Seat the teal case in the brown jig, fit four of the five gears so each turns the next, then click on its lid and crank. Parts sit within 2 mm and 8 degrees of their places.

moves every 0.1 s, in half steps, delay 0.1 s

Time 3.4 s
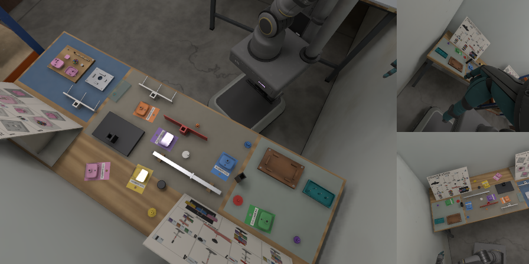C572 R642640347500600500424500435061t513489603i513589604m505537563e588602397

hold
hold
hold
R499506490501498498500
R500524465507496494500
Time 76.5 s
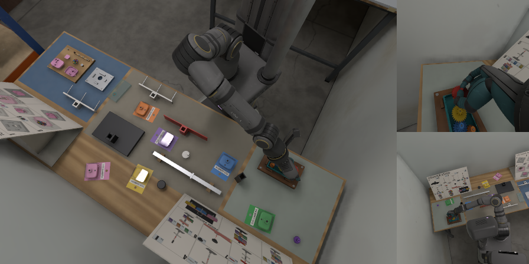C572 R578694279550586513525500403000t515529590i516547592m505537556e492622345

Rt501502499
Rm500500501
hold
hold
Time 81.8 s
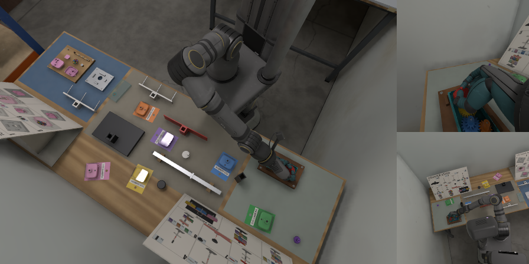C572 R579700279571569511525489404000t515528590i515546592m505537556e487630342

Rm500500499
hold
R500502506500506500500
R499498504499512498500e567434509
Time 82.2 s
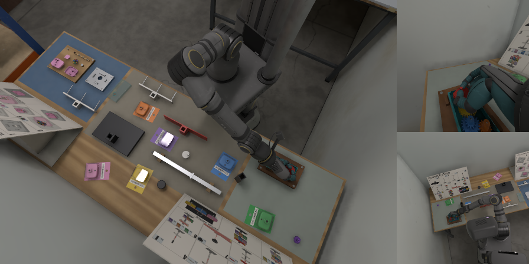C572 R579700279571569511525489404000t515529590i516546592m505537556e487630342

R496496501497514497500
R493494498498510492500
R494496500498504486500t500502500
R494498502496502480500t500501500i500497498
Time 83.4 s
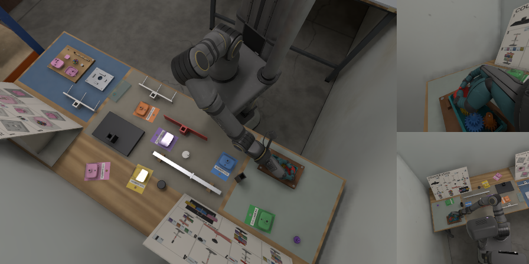C572 R579699279584553504515483403001t515529591i516546592m505537556e490629341

R499496502499506498500
R499496502500512500500
R499498502498512501500i500497499
Rm500500501
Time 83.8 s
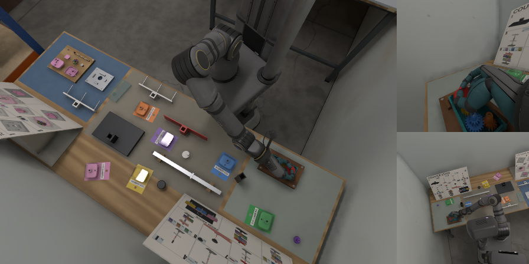C572 R579699279585553501512483402001t515529591i516546591m505537556e491628341

Ri500497498
hold
hold
hold
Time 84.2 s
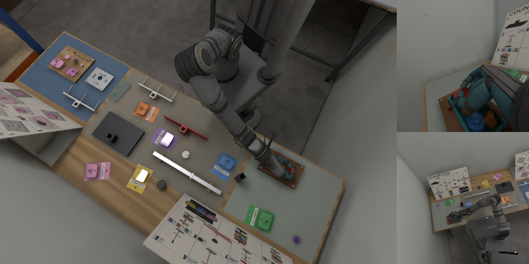C572 R579699279584554498509482402000t515529591i516546592m505537556e493626341

R498500501506500498500
R498500499512500498500
R498502499515500500500t500502499
R498502499513500500500
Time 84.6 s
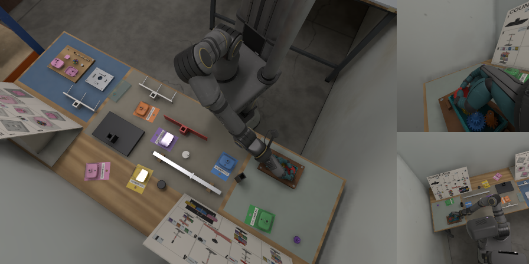C572 R579699279585553500509485402000t515529591i516546591m505537556e492627341

R500504500508500500500i501497499
hold
hold
R498500501
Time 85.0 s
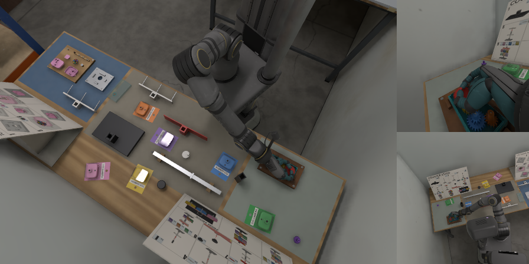C572 R579700279585553503509491401000t514529591i516546592m505537556e491628341

hold
hold
hold
Rt500502499i500499499
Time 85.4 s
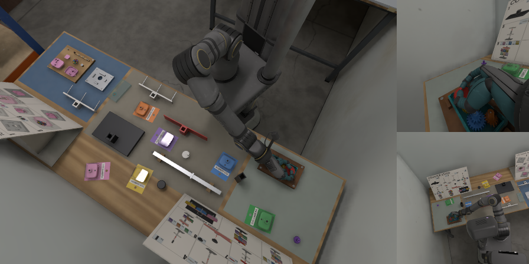C572 R579700279585553503509491401000t515528591i516546592m505537556e491628341

Rt500501500i500499500
Rt500499500i500501500
Rt500498500i500502500
Rt500497500i500502500
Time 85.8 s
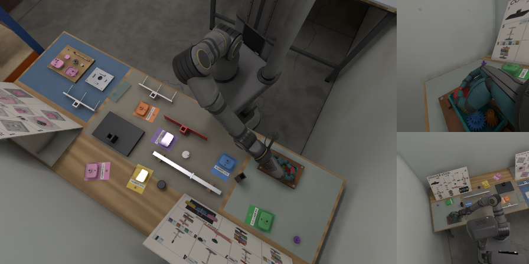C572 R579700279585553503509491401001t514528591i516546592m505537556e491628341

Rt500497500i500503500
Rt500496500i499506500m500500502
Rt500499500m500499504
Rm500499504
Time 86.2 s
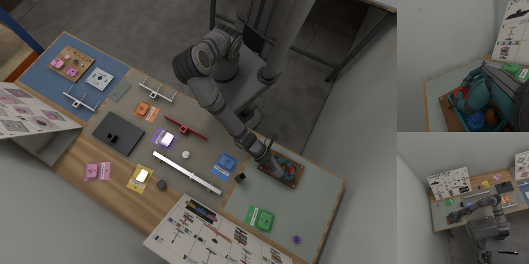C572 R579700279585553503509491401006t514525591i516550592m505537557e491628341

Rm500500503
R499492502m500500502
R499474502
R497458503501502504500m500500501
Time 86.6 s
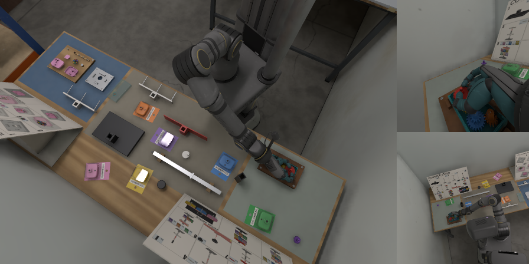C572 R579700279585553503509491401007t514525591i515553592m505537561e491628341

R495454504504506513500
R491458505506510521500
R492464507509512531500
R490470507510514533500
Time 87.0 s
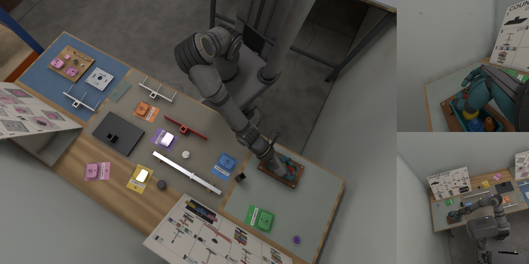C572 R578694279581558502507493400007t514525591i515553592m505537562e494620346

R492474507509512531500
R493480506507510523500
R495486504
hold
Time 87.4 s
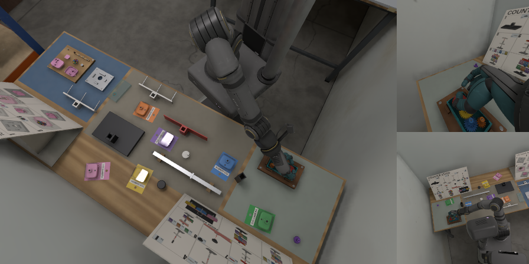C572 R576690280570571500500499400007t514525591i515553592m505537562e504609354

hold
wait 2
Rt500499501i499502502
Rt501492509i498511510
Rt500480513i497524513
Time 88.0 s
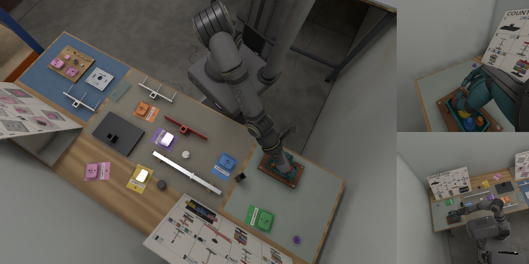C572 R576689280568573500499500400008t514525591i515554592m505537562e506607355

Rt501471511i499527509
Rt499474504i500521502
Rt498485499i501512498
Rt498493498
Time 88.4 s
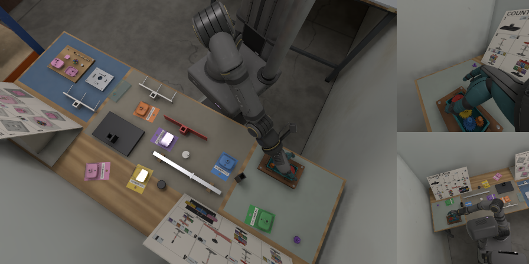C572 R576689280568573500499500400051t515497605i513584605m505537562e506607355

hold
hold
hold
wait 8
R498472501t500508501i500495500
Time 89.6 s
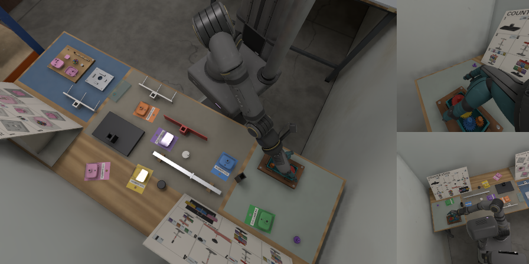C572 R576689280568573500499500400058t513490603i513586605m505537562e506607355

R494444502500502500500t500509502
R471424502501512502500t500506501i499500500
R443426507499522504500t500503501i500503499
R417450508499534504500t500506501i499500500m500500499
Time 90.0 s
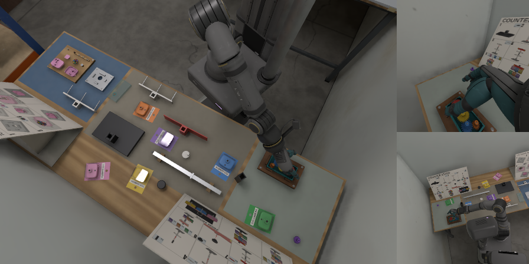C572 R574680280568573497496500400048t513497605i513580606m505537562e503605360

R402476507502540506500t499500500i500499499m500500501
R391492499502544506500t500502500m499500500
R384498491502546508500t500503500i500498500m500500498
R378498484502546508500
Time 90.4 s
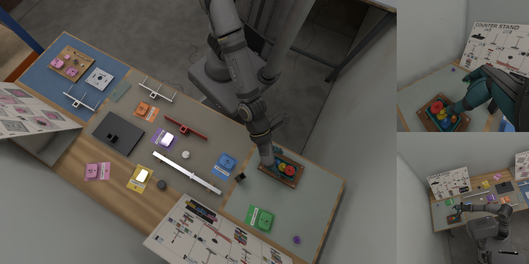C572 R557676280563576482472500404044t513500605i513578607m505537562e507599374

R375500479504546507500m500500497
R371498480504544505500t500496499i500505498m500500502
R368498485504544505500t500499500i500506499m500500502
R365496495502542506500t500502500i500504499m500500499
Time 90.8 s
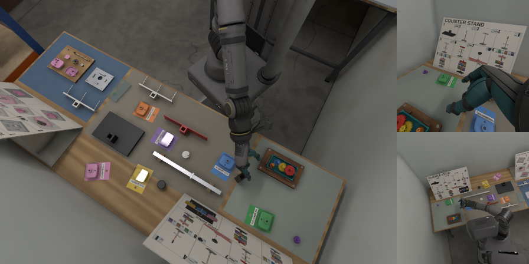C572 R536676277553578468448501415043t513501605i513576607m505537561e514597379

R366498500502538506500t500497500i500503499m500500501
R367498509504536505500t500501500i500502499m500500501
R371498516503532503500t500496500i500503499m500500502
R377498522503530503500t500501500i500501500e491500511
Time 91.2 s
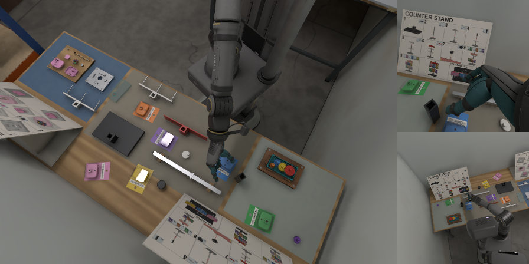C572 R513676276543580459430500429045t513501605i513580606m505537562e516596381

R383498529503526503500t500504500i500496501m500500498
R379498534503528503500m500500497
R364492541503530503500
R362494548503530503500t500495500i500502499m500500502
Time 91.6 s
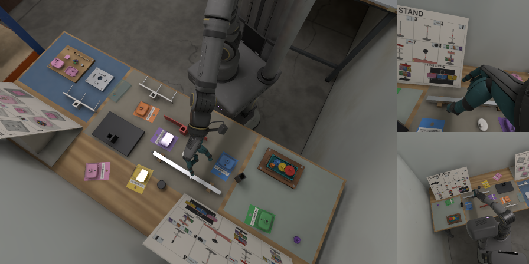C572 R493676281535582454420500440041t513504605i513578607m505537560e514596383

R371498549503528503500
R377500556503528503500i500503499
R379500563505528503500t500498499
R384500572505528503500
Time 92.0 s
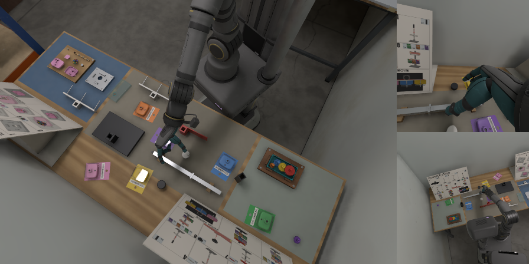C572 R471676290526583451411500454047t513498605i513580606m505537562e510597387

R388500578504528501500
R393500582504526501500
R396500585504526501500
R399500589505528503500
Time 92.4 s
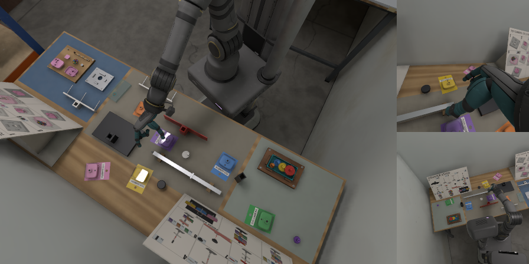C572 R452676303517585449405501469048t513498604i513580606m505537562e507597392

R403500594505530503500e495502526
R408500598505532503500e499502523
R414500603504534501500e504502522
R420498608504534501500e510500514
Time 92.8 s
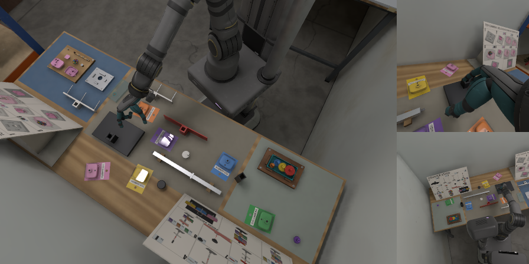C572 R435676320507586449401500486048t513498604i513580606m505537562e505598397

R425498610506536500500e514498506
R430500613506538500500
R436500615508542500500
R445500615508544500500
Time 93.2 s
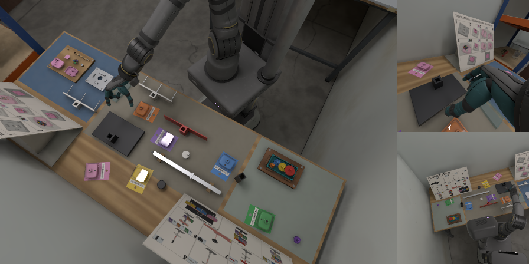C572 R423676339497587452400500508048t513498604i513580606m505537562e507598399

R454500612508546500500
R464500609508546498500
R473500604508548498500
R479512598508546498500
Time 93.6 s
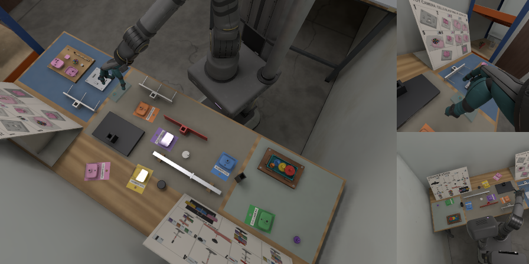C572 R415676358485589458406500534048t513498604i513580606m505537562e511597396

R486534592506544498500
R490564572506536498500
R492594544504522499500
R496606520502512499500
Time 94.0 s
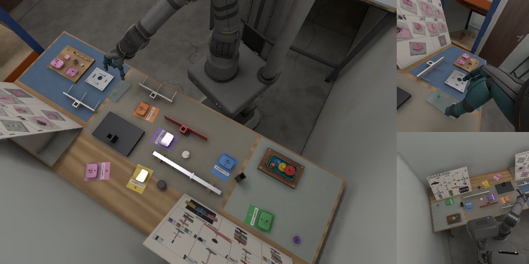C572 R413681372478591465416500554048t513498604i513580606m505537562e511596389

R497598509
R499570504
R499538502
hold
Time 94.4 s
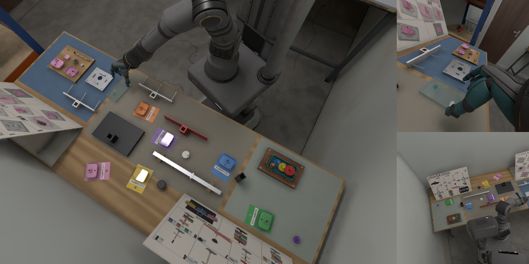C572 R412698375476591467419500558048t513498604i513580606m505537562e503602367

hold
hold
hold
R492510486
R484520474502500499500
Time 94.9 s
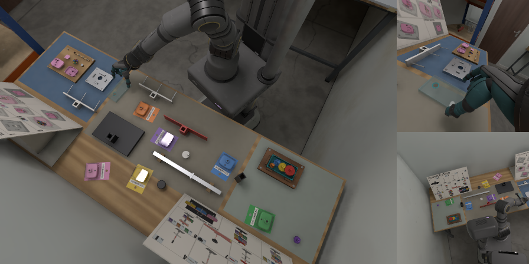C572 R412699375476591467419500558048t513498604i513580606m505537562e502604364

R480528468
R484528474
R487526479
R490524482
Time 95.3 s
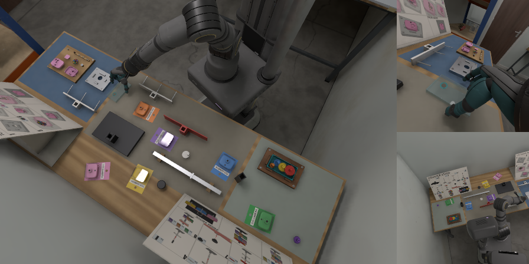C572 R409703370476591467419500558048t513498604i513580606m505537562e499607359

R493518490
hold
hold
hold
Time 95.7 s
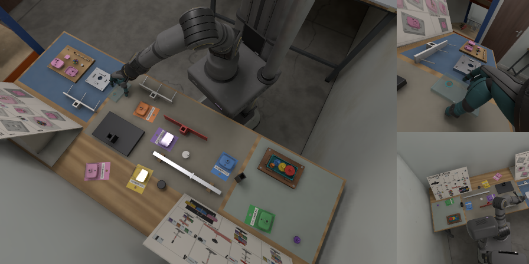C572 R408706369476591467419500558048t513498604i513580606m505537562e497610356

hold
Rt500506501i500496500
hold
Rt500505500
Rt500503500i500497500
Rt500503500i500497500
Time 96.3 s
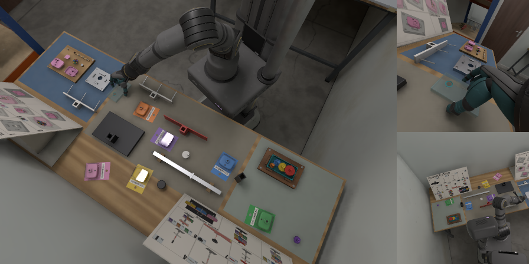C572 R408706369476591467419500558041t513502605i513577606m505537562e497611355

Rt500503500i500497500
Ri500497500
Rt500503500i500496500
Rt500503500
Rt500499500i500501500
Rt500504500i500495500
Rt501511499i501489499m500500497
Rt501516498i502484498
hold
Rt501518498i501483498m500500497
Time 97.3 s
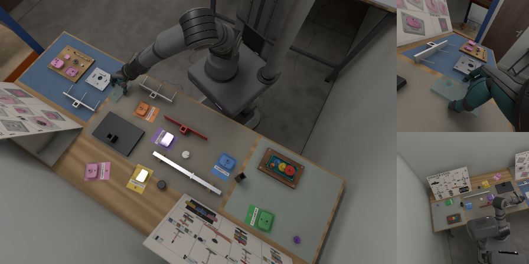C572 R408706369476591467419500558032t513508605i513570605m505537560e497611355

hold
Rm500500497
Rm500500497
hold
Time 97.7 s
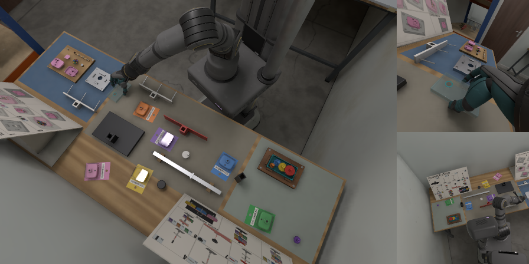C572 R408706369476591467419500558032t513509605i513570605m505537556e497611355

hold
R500478500m500500498
R500454500
R500428500
R498410501
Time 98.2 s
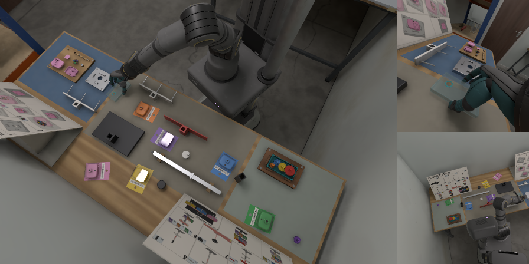C572 R408703369476591467419500558032t513509605i513570605m505537554e498608358

R498390501
R501378498500498500500
R513382475500490500500
R528404448499480498500
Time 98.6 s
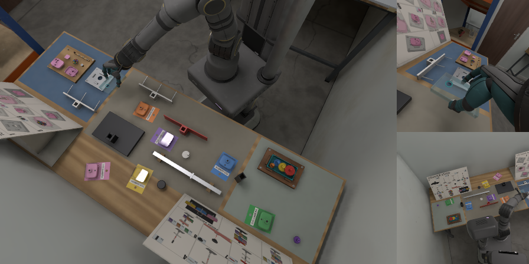C572 R408686368476591467419499558032t513509605i513570605m505537553e505599377

R544440416499468498500e530492581
R553472398499462498500e515498562
R559494384499460498500
R560500382500462500500
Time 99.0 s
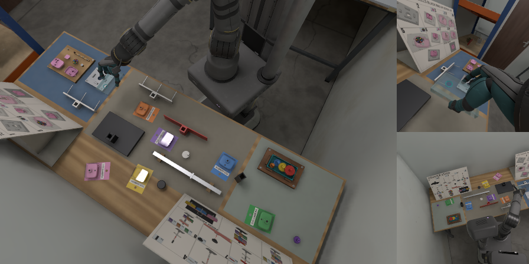C572 R415673356482591464411500545032t513509605i513570605m505537553e512596392

R562500381500466500500
R565500384500468500500
R571500389499470498500
R579500393499470498500
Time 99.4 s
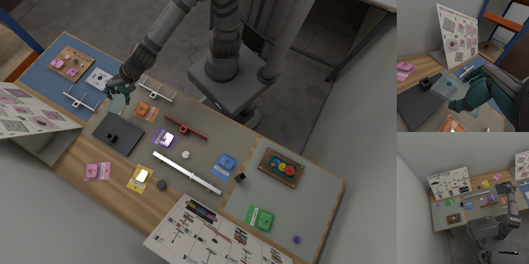C572 R425673336489592461403499525032t513509605i513570605m505537553e512596393

R584500397500472500500
R590500402498474501500
R593500407498476501500e494500495
R597500414499476498500
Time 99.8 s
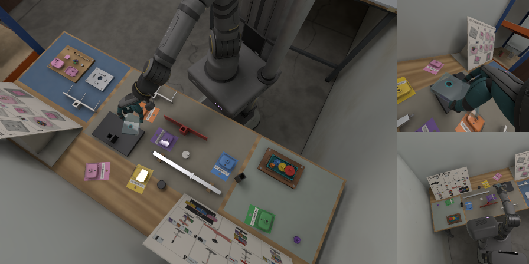C572 R440673318496592460400499509032t513509605i513570605m505537553e512596391

R604500421499476498500
R608500428499478498500e496500495
R613500433500478500500e496500493
R616500436500478500500e497500490
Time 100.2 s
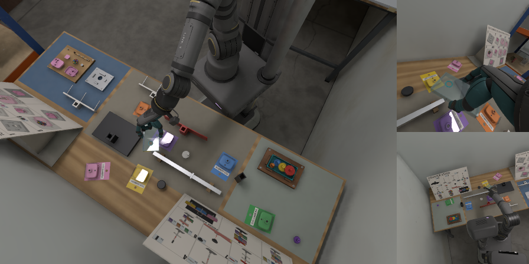C572 R457673304502592460400500495032t513509605i513570605m505537553e512596390

R619500443500478500500
R620498449499478498500
R623498457499478498500
R625498465499476498500
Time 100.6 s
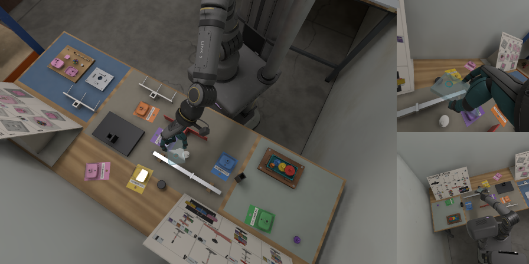C572 R478673293506592461402499482032t513509605i513570605m505537553e512596388

R629500472500476500500
R629500478500474500500
R629500484500474500500
R630498488499472498500
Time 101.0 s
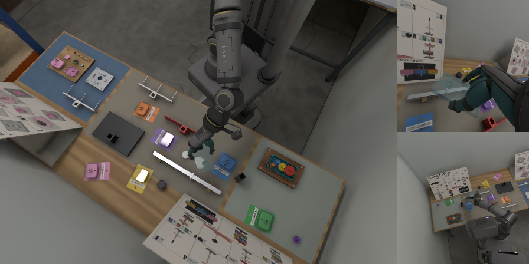C572 R500673287512592462405499469032t513509605i513570605m505537553e514596386

R630498496499470498500
R630498503499468498500
R630500509500464500500
R629500511500462500500
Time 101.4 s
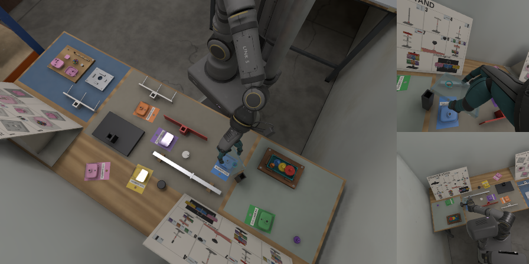C572 R521673286517592464411499455032t513509605i513570605m505537553e517596385

R627498514500458500500
R625498513499456498500
R625498500499454498500
R623502484499456498500
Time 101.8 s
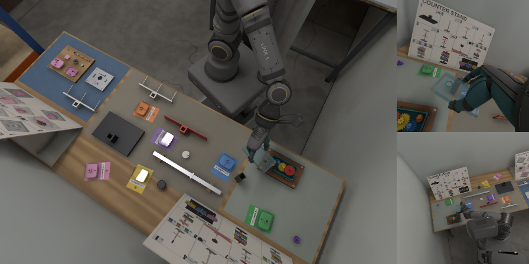C572 R546673288526592469425499433032t513509605i513570605m505537553e519596384

R615520472500460500500
R601546468500466500500e585518462
R567578474500476500500
R535602483
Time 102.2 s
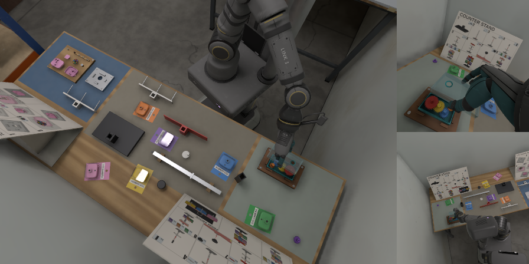C572 R567676285532592477444499417032t513509605i513570605m505537553e531598380

R509602495
R500586500499498498500
R496552501
hold
